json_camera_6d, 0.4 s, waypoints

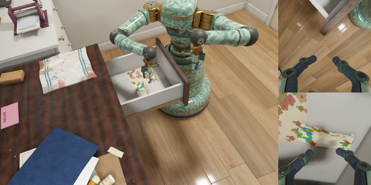R 42 -71 1217, -6 70 71, 56 61 -56, 32, tips 0 -22 96, 0 21 96. L 257 -102 1036, 10 71 70, 48 -65 59, 22, tips 0 17 97, 0 -16 97. Camera 1528, -10 -65 -76
{"right": {"position": [0.042, -0.071, 1.217], "rotation": [0.826, -0.365, 0.429, 0.561, 0.610, -0.559], "gripper": 0.032, "thumb": [0.000, -0.022, 0.096], "index": [0.000, 0.021, 0.096]}, "left": {"position": [0.257, -0.102, 1.036], "rotation": [-0.869, -0.277, 0.410, 0.484, -0.646, 0.590], "gripper": 0.022, "thumb": [0.000, 0.017, 0.097], "index": [0.000, -0.016, 0.097]}}

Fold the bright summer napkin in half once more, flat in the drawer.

{"right": {"position": [0.044, -0.062, 1.210], "rotation": [0.944, -0.215, 0.249, 0.328, 0.695, -0.640], "gripper": 0.033, "thumb": [0.000, -0.022, 0.096], "index": [0.000, 0.022, 0.096]}, "left": {"position": [0.351, -0.113, 1.006], "rotation": [-0.967, -0.101, 0.235, 0.231, -0.736, 0.637], "gripper": 0.023, "thumb": [0.000, 0.017, 0.096], "index": [0.000, -0.017, 0.097]}}
